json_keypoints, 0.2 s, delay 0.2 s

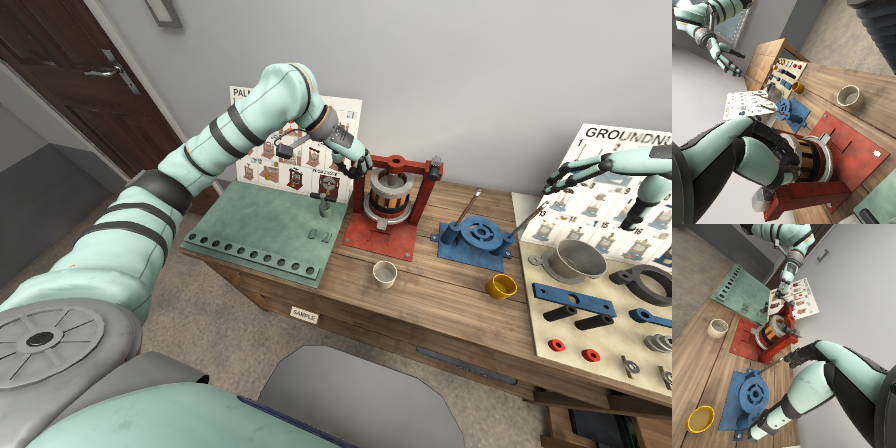R 466 -254 293, -1 0 -100, 50 87 0, 81, tips 13 -10 103, 18 89 104, 3 90 105. L 518 122 226, 25 0 -97, 0 100 0, 15, tips 13 -26 104, 18 -53 105, 4 -54 105. Base. Head 18 46. Camera 151 24 568, 54 21 -82, 30 -95 -5
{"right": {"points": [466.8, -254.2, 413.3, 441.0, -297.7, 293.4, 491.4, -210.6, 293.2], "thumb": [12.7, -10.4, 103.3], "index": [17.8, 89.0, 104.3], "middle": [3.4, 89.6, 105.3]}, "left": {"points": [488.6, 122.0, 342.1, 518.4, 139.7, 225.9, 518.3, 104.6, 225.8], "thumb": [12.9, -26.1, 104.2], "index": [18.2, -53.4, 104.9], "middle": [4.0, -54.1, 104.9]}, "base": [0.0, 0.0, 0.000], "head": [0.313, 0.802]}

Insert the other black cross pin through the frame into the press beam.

{"right": {"points": [466.9, -254.4, 413.2, 441.0, -297.9, 293.4, 491.5, -210.8, 293.1], "thumb": [12.6, -10.3, 103.3]}, "left": {"points": [518.3, 121.8, 341.9, 548.4, 132.1, 225.8, 548.3, 111.9, 225.7], "thumb": [14.7, -45.1, 97.0], "index": [17.1, -41.3, 100.8], "middle": [4.1, -47.0, 102.2]}, "head": [0.311, 0.802]}
